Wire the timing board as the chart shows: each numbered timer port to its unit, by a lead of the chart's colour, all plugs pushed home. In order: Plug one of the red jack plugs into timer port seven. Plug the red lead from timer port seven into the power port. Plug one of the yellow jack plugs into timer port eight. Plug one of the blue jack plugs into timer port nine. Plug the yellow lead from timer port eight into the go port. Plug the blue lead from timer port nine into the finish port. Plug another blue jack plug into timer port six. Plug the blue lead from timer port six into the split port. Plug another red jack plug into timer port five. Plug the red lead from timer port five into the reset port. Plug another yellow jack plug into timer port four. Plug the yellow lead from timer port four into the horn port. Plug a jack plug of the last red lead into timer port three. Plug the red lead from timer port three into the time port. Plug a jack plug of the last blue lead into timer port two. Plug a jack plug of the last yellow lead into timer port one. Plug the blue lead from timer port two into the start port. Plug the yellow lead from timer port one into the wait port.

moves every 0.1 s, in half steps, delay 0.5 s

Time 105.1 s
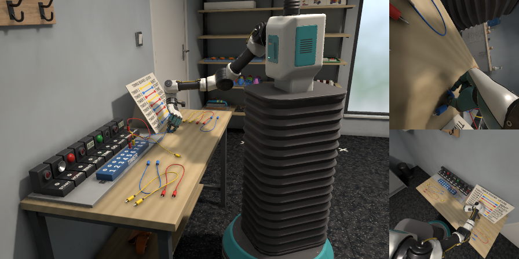C520 R464641647460585465565500424004t515534624i515562626m507543574r491540566l479539559e538577663

Rr500500497
Rt501510497m500500497l501500497
Rm500500497r500500497
Rm500500497r500500497l501501497
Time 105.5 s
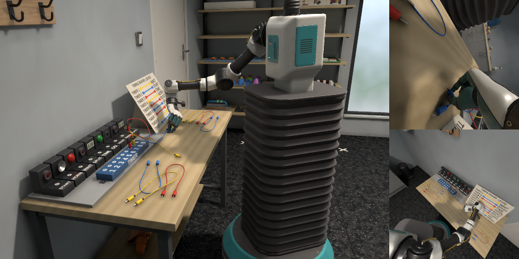C520 R464641647460585465565500424002t515535625i515560627m506543574r491540566l479539559e538576663

Rm500500497
Rt502508498m500500497r500500497l500500498
R503496498m500500497l500500498
R505490496m500500497r500501497l500500498
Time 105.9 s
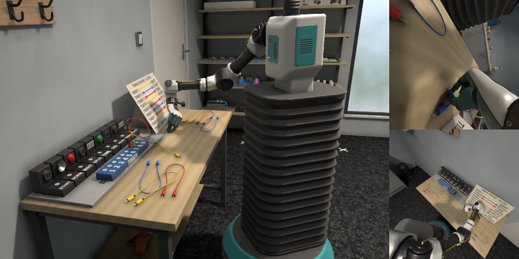C520 R464641647460585465565500424000t515536624i516559626m507543571r491540563l479539557e538576663

R505480494t501508498i501492498m500500497l500501498
R507472490500506500500t500505498i500495498m500501499r499502499l500501499
R511472481500514500500m500501501r499502501l500501501
R516482478501524502500m500500502r499501502l500500502
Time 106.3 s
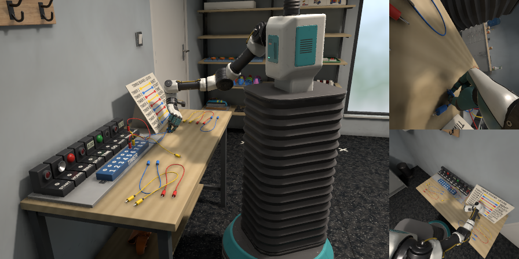C520 R464641647460585465565500424000t515536624i516558626m507544567r491540560l479540554e538576663

R518490474500532500500t501505499i501496499m500499502r500500502
R516494472500536500500
R515496471500538500500
R516496472498538501500
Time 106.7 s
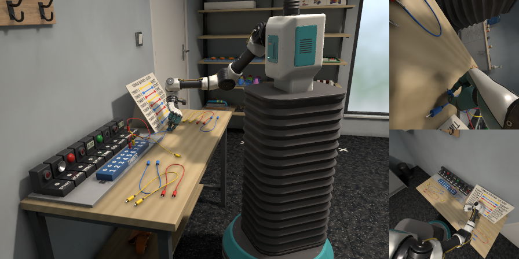C520 R464638645459585467563500422001t515535624i516558626m507544564r490541557l479541552e541577665

R515498471498536501500
R515498471500536500500
R515498471500538500500m500500501r500500501l500500501
R515498471501538502500
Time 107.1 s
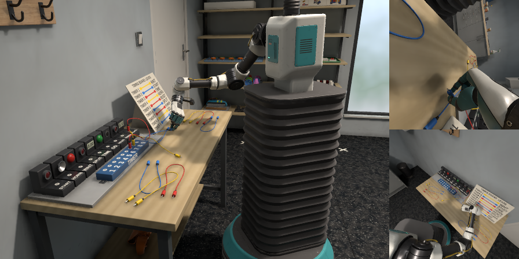C520 R467636640452585478542501409001t515536624i516559626m507544567r490542559l478540554e553578673

R514498469501536502500
R514498469498536501500
R514500472498532501500
R510510477501522502500
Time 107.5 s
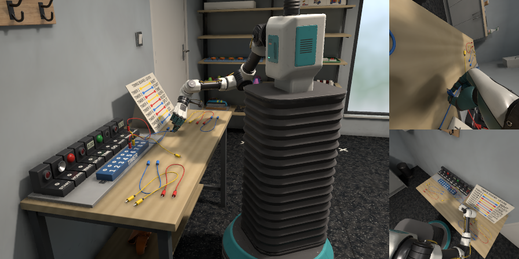C520 R471636634448585494512500401001t515536624i516559626m507543567r490541560l478540554e567581675

R508520481503512500500
R506520485500506500500
R505514491t500504499i500496499
R504508495t500501500i500499500
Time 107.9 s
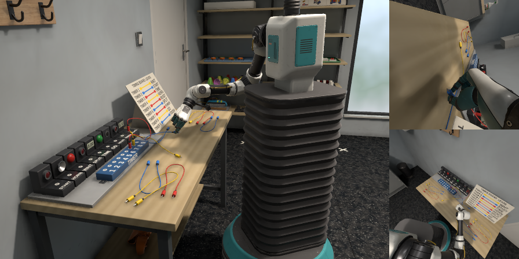C520 R473636629448585507486500401001t515536624i516559626m507543568r490541560l478540555e576588668

Rt500499500i500501500
Rt500497500i500503500
Rt501495500i500505500
Rt500491500i499509499m500500502r500500502l500500502
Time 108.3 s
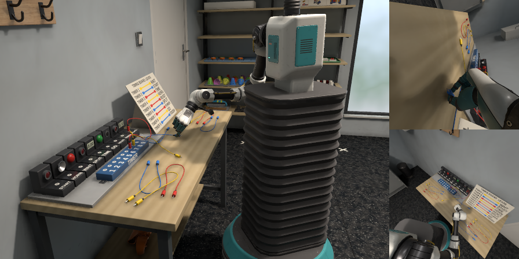C520 R475641626448585511480500402001t515536624i516559626m507543568r490541560l478540555e580592661

Rt500494500i499509499m500499503r500498503l501499503
Ri499506499m500499504r500498503
Ri499500500r500499503l501499503
Ri500498500m499500502l500500502
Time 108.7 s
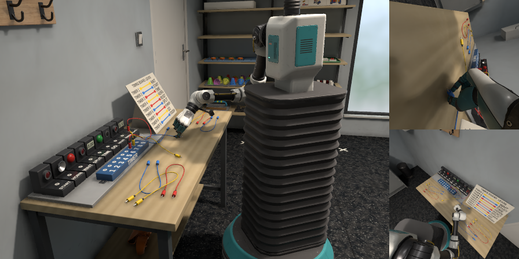C520 R475641626448585511480500402005t515533624i516562626m507544568r490541560l478540555e580592660

R502496499m499501502
R502486499r500500501
R502472499
R500458497m500501501
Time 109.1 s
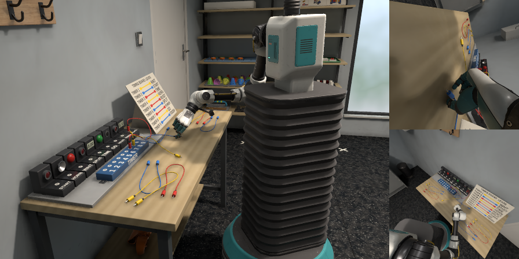C520 R475641626448585511480500402014t515527624i515570625m507542572r490540564l479539558e580592660

R500450497
R500454500m500500501
R500464500
R500480497
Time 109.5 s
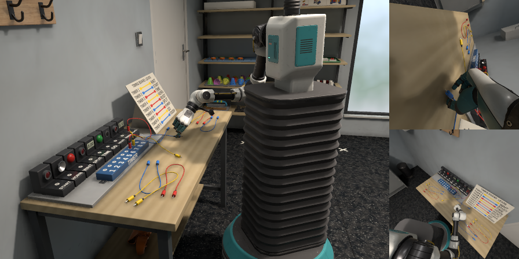C520 R475639626448585511480500402014t515526624i515568625m506543573r490540566l479539559e580592661

R500492497
hold
hold
hold
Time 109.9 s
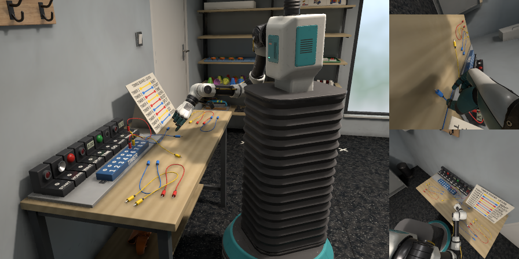C520 R475630626448585511480500402014t515526624i515568625m506543574r490540566l479539559e579589666

hold
R499498498
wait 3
Rt500499500i500501501
Rt500491501i499510502
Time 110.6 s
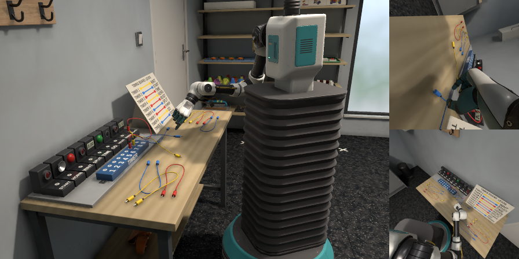C520 R475629626448585511480500402014t515526624i515568625m506543574r490540566l479539559e578589667

Rt499477502i499523502
Rt500468500i500531499
Rt501471497i501526496
Rt501482496
Rt500492498
hold
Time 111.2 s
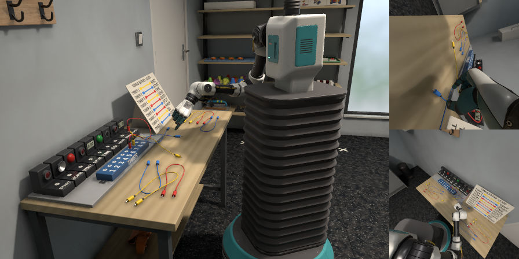C520 R475629626448585511480500402029t515517626i514580628m506543574r490540566l479539559e578589667

hold
hold
hold
R501498502502500496500t500510501i500484501
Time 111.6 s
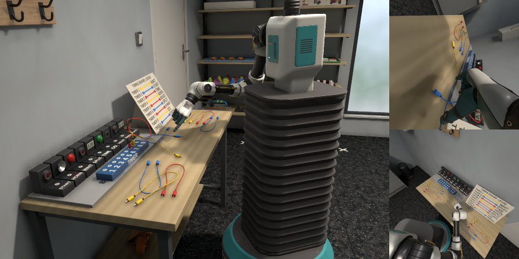C520 R475629626448585510480500402071t515488623i515605624m506543574r490540566l479539559e578589667

R505496506504500492500t500511501i500482498
R509494511505500484500t500513500i500485495
R511494514507500477500t500510496i500487483
R513496517508500471500t500512490i501489486
R516494521510500467500t501513484i501490490
R517494522509500465500t501511486i502491497
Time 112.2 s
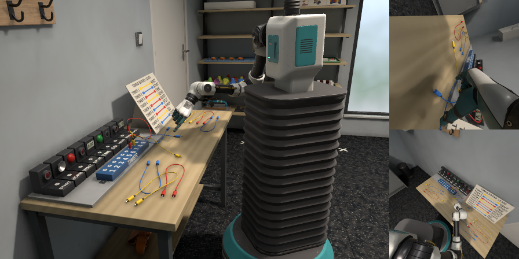C520 R475629626449585511480501402067t515490624i515601625m506543574r490540566l479539559e578589667

R519494521509500465500t501511491i501494499
R520494520508500464500t501510497i501495500
R519492518506500465500t501510499i500495500
R517494519505500464500t500499500i500498500m500500499
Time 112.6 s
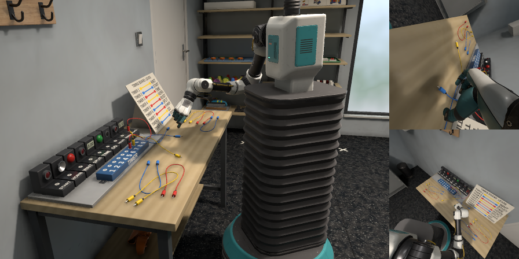C520 R478629630466593516481510402036t515509618i516577609m506543574r490540566l479539559e571586669

R515494516505500464500t500498500i500498500m500501500
R509494511500500464500t500501500i500499500
R502494506498502464500t500503500m500500501
R490494500493504468500t500504500
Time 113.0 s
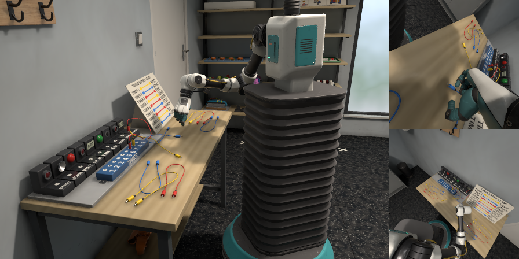C520 R483628635487597521485519403020t517522606i517570608m506543574r490540566l479539559e565585669

R475494491488508471500t500501499i500497499
R459494479483512478500t500503499i501495499m500500497r500501498l500500498
R445494471479516483500t500500499i500499500m500500499r500501500l500499500
R437496468478518491500t500503499i500498499m500500499r500500499l500500499
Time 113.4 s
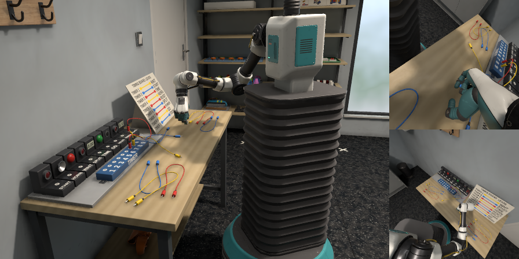C520 R487628639516596523491525403015t517525606i517566608m506544574r490540566l479539559e553584664

R436500466480518497500t500500501i499503501m500500502r500500501l500500501
R450508471483516501500r500500501
R465512477488512501500
R480514487494506502500
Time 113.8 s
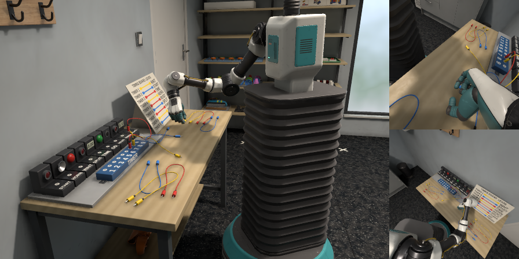C520 R482627637535593513490518402011t517527606i518564607m506543574r490540565l479539559e543583658

R494512495497502502500
hold
hold
hold
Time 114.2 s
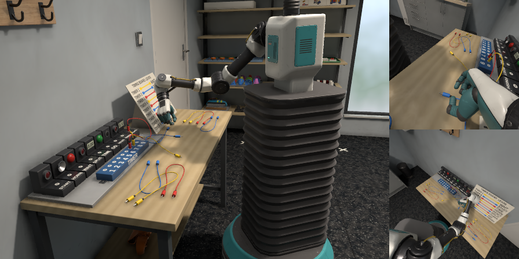C520 R469628629540591495478504403011t517529606i517565608m506543574r490540565l478539559e531578649

R502498499
R504500499
R509504498
R515512496500502500500
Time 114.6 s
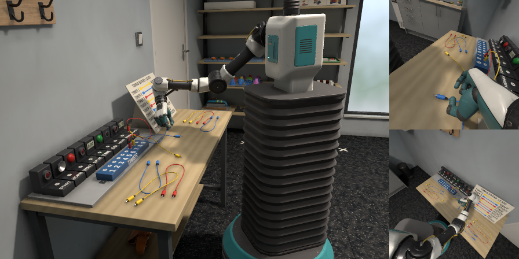C520 R466631628540591490475500403012t517528606i517566608m506543574r490540566l478539559e528577647

R525528493
R532540493500502497500
R531542494
R522538496
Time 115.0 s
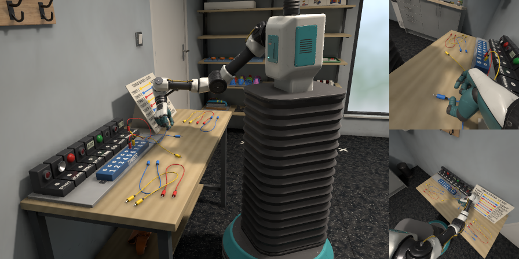C520 R466632628539591490475500403012t517528606i517566608m506543574r490540566l478539559e528577647

R512530496
R506522498
R502514499
R502506499
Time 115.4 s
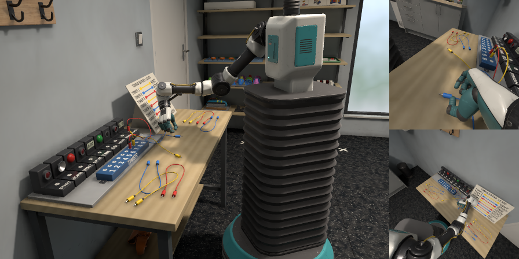C520 R472640626541591490474501403012t517528606i517566608m506543574r490540566l478539559e533581647

hold
R502500499500500500500
Rt500505500i501495500
hold
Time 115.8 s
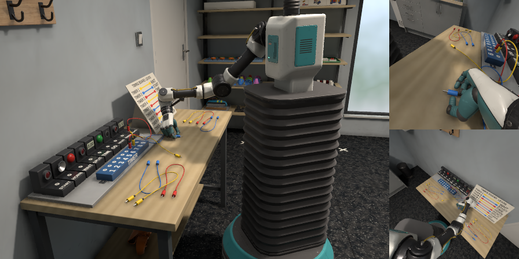C520 R473646626541591490474501403012t517528606i517566608m506543574r490540566l478539559e533581646

hold
R504500499i500495500
hold
Rt499502500i500495500
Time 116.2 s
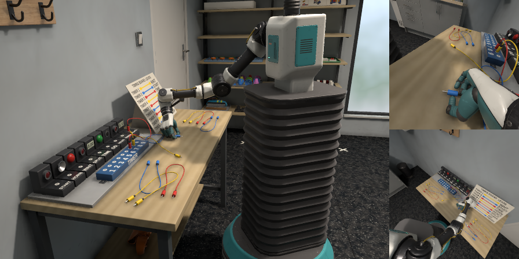C520 R473646626541591489474500403011t518528606i518565608m506543574r490540566l478539559e532581645

Rt499499500i500499500
Rt500502499i501497499m500500499r500500499
Rt500506497i501494497m500500497r500500497l501500497
Rt500508497i501493497
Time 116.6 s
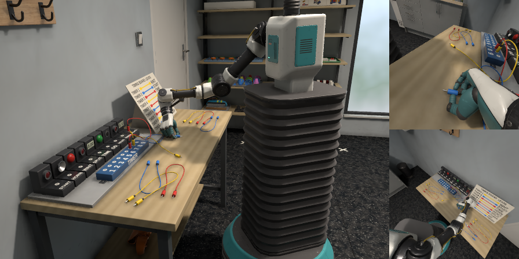C520 R473646626541591489474500403004t518533606i518560608m506543574r490540566l478539559e532581645

Ri501493497m500500497r500500497
Rm500500497r500500497l501501498
Rt500507497i501493497m500500497l501501498
Rt500508497m500500497r500500497l500500498
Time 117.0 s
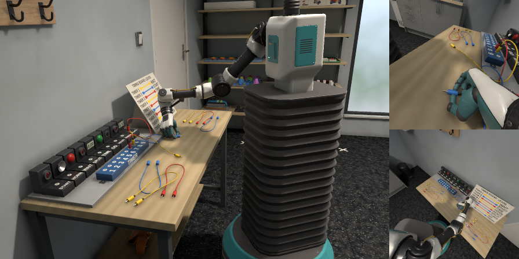C520 R473646626541591489474500403003t518533606i519558607m506543574r490540565l478539559e532581645

Rm500500497r500500497l500500498
R504498499t501510496i502491496m500500497l500500498
R504488499t501516492i503485492m500500497r500501498l500501498
R504474499t502519489i504483489m500501498
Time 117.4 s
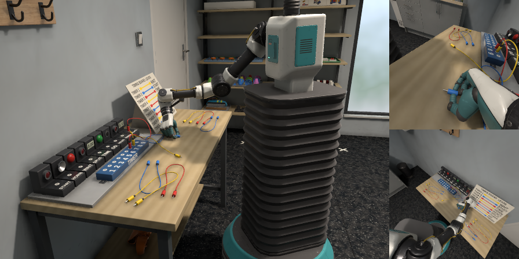C520 R473646626541591490474500403001t518534606i519557607m506543569r490540561l479540555e532581645

R503454498498496501500t502518490i503484490m500501498r499501498l500501499
R505442494498492504500t501513493i502488493m500501498l500501498
R509442488498486507500t501509496i502491496m500501498r499501498
R511448481496480511500t500510495i501490495
